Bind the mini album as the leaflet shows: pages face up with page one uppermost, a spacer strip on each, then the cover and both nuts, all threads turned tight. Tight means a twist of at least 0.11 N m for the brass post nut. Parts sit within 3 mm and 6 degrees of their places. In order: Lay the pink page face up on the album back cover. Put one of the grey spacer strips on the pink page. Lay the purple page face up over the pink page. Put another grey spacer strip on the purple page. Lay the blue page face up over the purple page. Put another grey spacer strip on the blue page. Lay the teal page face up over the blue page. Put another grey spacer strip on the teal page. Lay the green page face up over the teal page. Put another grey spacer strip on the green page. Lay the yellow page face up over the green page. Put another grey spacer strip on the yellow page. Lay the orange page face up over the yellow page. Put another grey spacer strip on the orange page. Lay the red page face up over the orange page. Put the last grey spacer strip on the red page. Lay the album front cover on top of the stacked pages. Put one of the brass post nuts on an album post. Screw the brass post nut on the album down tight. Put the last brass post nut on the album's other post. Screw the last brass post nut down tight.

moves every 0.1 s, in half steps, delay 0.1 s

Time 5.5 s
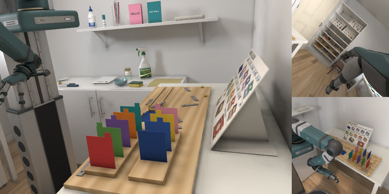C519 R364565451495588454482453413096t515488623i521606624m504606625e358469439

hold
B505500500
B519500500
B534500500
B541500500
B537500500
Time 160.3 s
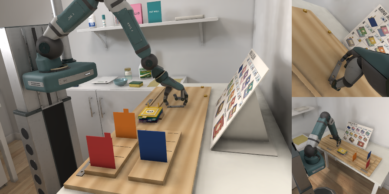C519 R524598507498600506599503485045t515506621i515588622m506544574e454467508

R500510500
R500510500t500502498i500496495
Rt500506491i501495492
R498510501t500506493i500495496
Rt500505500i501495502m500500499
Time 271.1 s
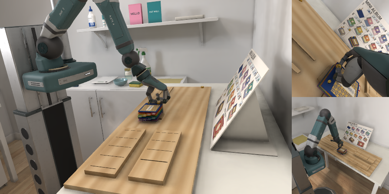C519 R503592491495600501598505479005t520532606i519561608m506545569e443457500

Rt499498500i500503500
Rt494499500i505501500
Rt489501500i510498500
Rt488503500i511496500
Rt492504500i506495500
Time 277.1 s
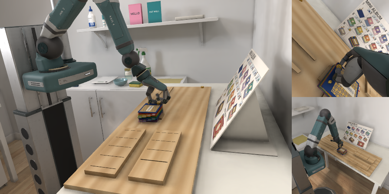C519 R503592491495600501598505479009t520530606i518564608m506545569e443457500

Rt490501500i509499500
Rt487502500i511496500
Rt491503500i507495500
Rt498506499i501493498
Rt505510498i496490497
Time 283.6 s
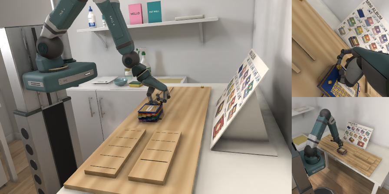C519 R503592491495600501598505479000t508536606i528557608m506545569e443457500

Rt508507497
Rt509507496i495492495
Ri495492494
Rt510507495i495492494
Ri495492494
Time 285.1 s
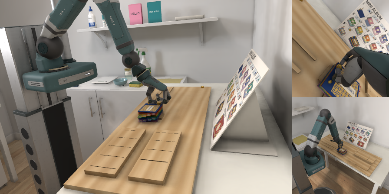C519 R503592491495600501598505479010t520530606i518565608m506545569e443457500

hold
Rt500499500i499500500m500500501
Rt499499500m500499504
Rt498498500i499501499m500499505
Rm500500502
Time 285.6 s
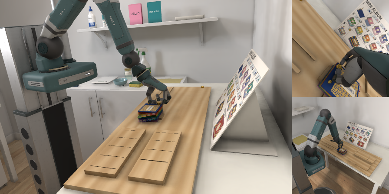C519 R503592491495600501598505479010t519529606i517565608m506544572e443457500

R500500500497494499500i500501500m500500502
R500498500493488500500m500500501
R499498503487480501500
R499498503485474502500
R499500503482472501500
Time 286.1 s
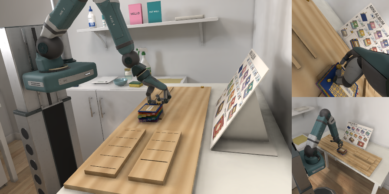C519 R503592491495600493599505489012t517528606i517566608m506544574e443457501

R501500502481472500500
R501500502481472500500
R499498503481472500500
R499500503485476498500
R499500503487484498500
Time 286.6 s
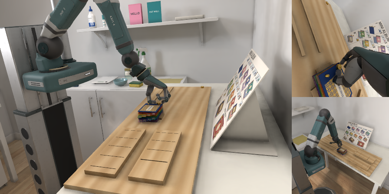C519 R503592491499597476599505513012t517528606i517566608m506544574e443457502

R500500500495492499500
R500500500
hold
Rt501504500i501495500
Rt501505500
Ri500495500
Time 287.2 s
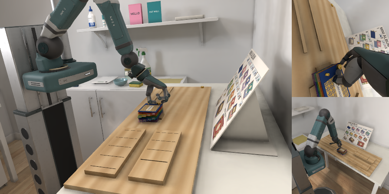C519 R503592491501596472598505518009t517530606i518564608m506544574e444457502

Ri500495500
Rt500499499i500497498
Rt501507496i502491494m500500498
Rt501515492i503485490m500500497
Rt502518491i504483490m500500497
Ri502483489m500500497
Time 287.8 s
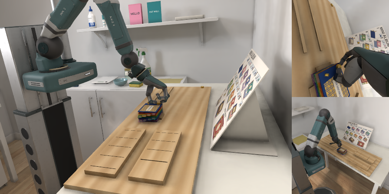C519 R503592490501596472598504518004t518533606i521560608m506544571e444457502

R500500500504506502500t502519489i501481488m500500497
R501500497508512502500m500500497
R501500497514522501500i504480488m500500497
R499500498519528500500
R498502497522532501500m500500497
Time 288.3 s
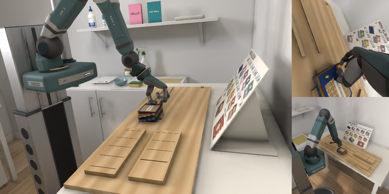C519 R503592491497598480600504508004t516533606i518560608m506544567e443457502

R500502496522534501500
R497502495522534498500t505519488m500500497
R497502495521534497500
R497502495521534497500
R497502495520534495500m500501499
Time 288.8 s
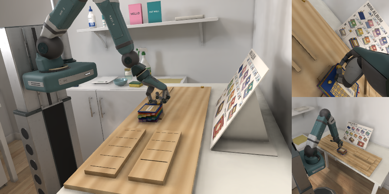C519 R503592491496600502597505476004t516533607i518560608m507544563e443457500

R496502498520534495500
R496504498521534492500
R496504498520532490500
R496504498518530491500
R496504498516526493500
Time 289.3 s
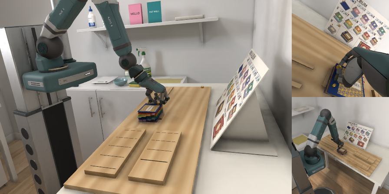C519 R503592491505598519588504453005t516533607i518560608m506545563e443457499

R496504498513520495500
R496504498507512496500
hold
hold
R500500500500500500500
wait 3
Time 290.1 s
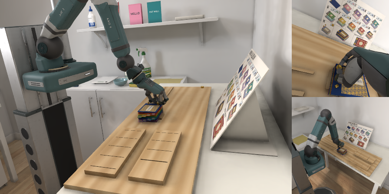C519 R503592492512596525582505443005t516533607i518560608m506545563e444457499

Rt506518489i504482489
Rt503509496i502491496
Rt500499500i500501500
Rt500497500i500503500
Rt499495500i499505500
Rt500494501i499506499m500499504
Rt501497500i499504499m500499506
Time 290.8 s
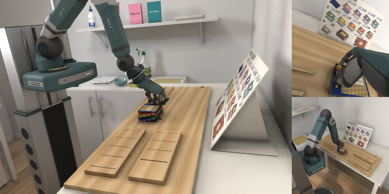C519 R503592492512596525582505443010t515529607i518564609m506545563e444457499

Rt502500500i500501500m500500506
Rm500500506
Ri500499500m500500505
Rm500500504
hold
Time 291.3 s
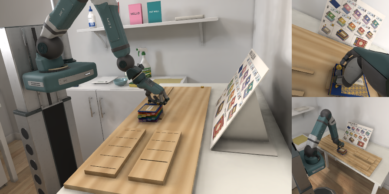C519 R503592492512596525582505443012t517528607i517566608m506544573e444457499

hold
R499502498495494503500
R499502498490486506500
R500502500486478508500
R501500502483472510500
R501500502481468511500
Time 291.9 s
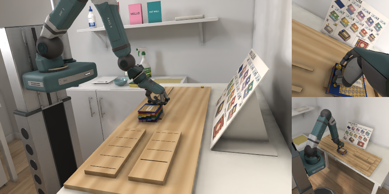C519 R503592491506598520587505450012t517528607i517566608m506544574e444457499

R501500502480466510500
R501498502481466507500
R502498503480468505500
R502498503480468505500
R502500503479466503500
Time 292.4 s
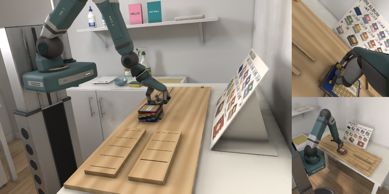C519 R502592491495600502597505477012t518528607i517566608m506544574e443457500

R501500502479466501500
R501500502479468501500
R501498502479468501500
R500498504480470498500
R499500503483476499500
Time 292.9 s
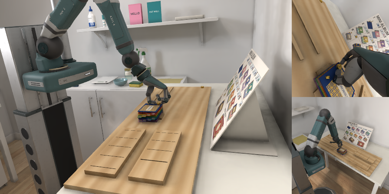C519 R503592490496598482600505505012t518528607i517566608m506544574e443457501

R499500503487482498500
R500500500493490500500
hold
R500500500
Rt500505500i501495500
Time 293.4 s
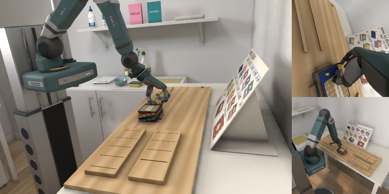C519 R503592490500596472598505519012t518528607i517566608m506544574e444457502

hold
Ri500495500
Rt500501500i500495500
Rt500504497i501493497m500500499
Rt502512493i503487492m500500497
Rt502518489i504483487
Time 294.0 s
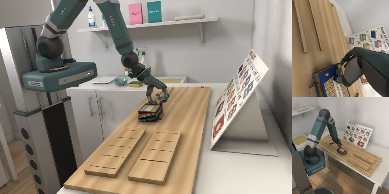C519 R503592491500596472598505519005t517532607i518560609m507544574e444457502

R499500498504506500500t502517490m500500497
R499500498510514501500t502519489i504480487m500500497
R499500498515524502500m500500497
R499500498520530502500m500500497
R498500497522532501500
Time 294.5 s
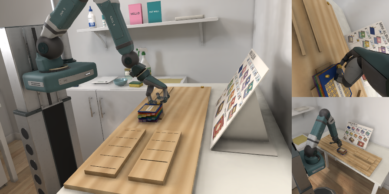C519 R503592491497598478599505510004t516533606i518560608m507544569e444457502

R498500497521532499500m500500497
R498502497522534498500
R497502495521534497500m500500497
R497502495520534495500
R495502496520534495500
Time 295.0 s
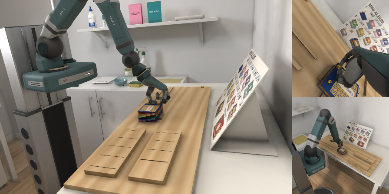C519 R503592491495600499598505482004t514533606i518560608m507544564e443457500

R495502496520534495500t507519488m500501499
R495502496521534492500
R496502498520534490500
R496502498520532490500
R496502498515526491500
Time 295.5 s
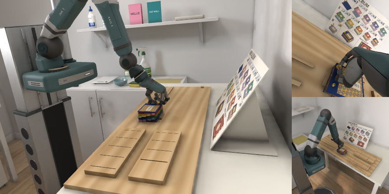C519 R503592491504598518589505454004t514533606i518560608m507545563e443457499

R496502498510518494500
R496502498505510497500
hold
hold
Rt505515492i503485491
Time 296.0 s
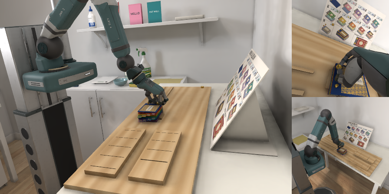C519 R503592491511596525582505443004t514533607i518560608m507545563e444458499

Rt502505498i501494498
Rt500499500i500501500
Rt499496500i498503500
Rt499494500i499505500
Rt501495500i499506499m500499505
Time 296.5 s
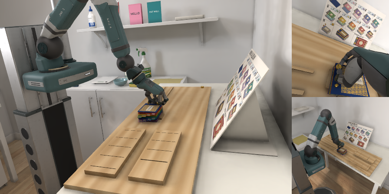C519 R502592491511596525582505443006t515532607i518561608m507545563e444458499

Rt502497500m500499506
R498500501500500500500t503498501i500501500m500500506
Rm500500506
Rt502498500m500500505
hold
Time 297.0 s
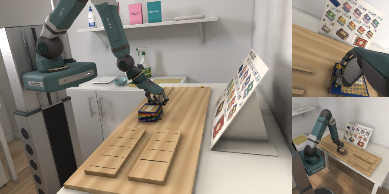C519 R502592491511596525582506443012t518528607i517566608m507544570e444458499

R502500499t499500500m500500502
Rt499501500
hold
R500500500497494502500
R501500502491486505500
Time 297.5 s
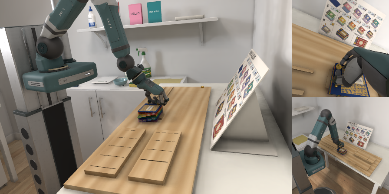C519 R502593491511596525582506443012t518527606i517566608m507544574e444458499

R503498501486476508500
R503498501482470509500
R503498501480468510500
R504498502481468507500
R502498503481468507500
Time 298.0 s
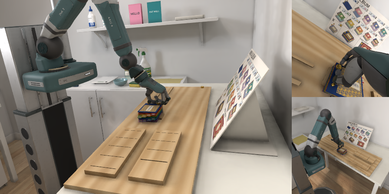C519 R503592491500599513592505460012t518528606i517566608m507544574e443457499

R502498503481466507500
R502500503480466505500
R501500502479466503500
R501500502479468501500
R501498502479468501500
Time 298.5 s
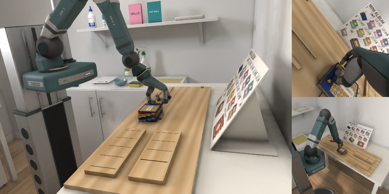C519 R503592491494600494599505489012t518528606i517566608m507544574e443457501

R499498503479468501500
R500498504478470499500
R500500504483474499500
R499500503487482498500
R500500500493490500500
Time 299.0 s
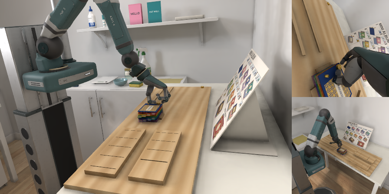C519 R503592491499597475599505515012t518528606i517566608m507544574e444457502

hold
hold
Rt500505500i500495500
hold
Ri501495500
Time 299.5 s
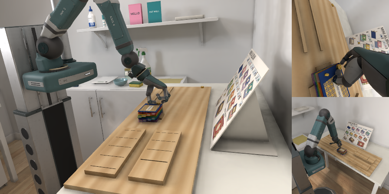C519 R503592491500596472598505519010t518529606i517565608m507544574e444457502

Rt500497500i501495500
Rt500500499i500497499
Rt501509495i502491494m500500498
Rt502514494i503487492m500500497
Rt501508497i502491495m500500497
